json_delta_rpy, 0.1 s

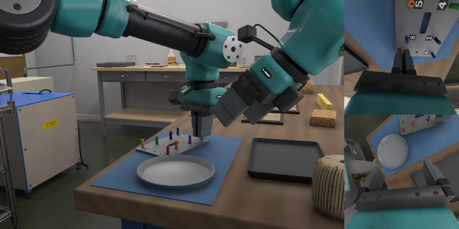R 703 -133 113, -13 67 -73, 98 -1 -18, 94. L 825 17 30, 0 0 -100, 18 98 0, 5. Camera 249 -349 224, 77 60 -22, 62 -79 -2

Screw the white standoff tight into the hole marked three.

{"left": {"rotation": {"roll": 0.0, "pitch": 0.0, "yaw": 8.0}, "grip": 0.12}}
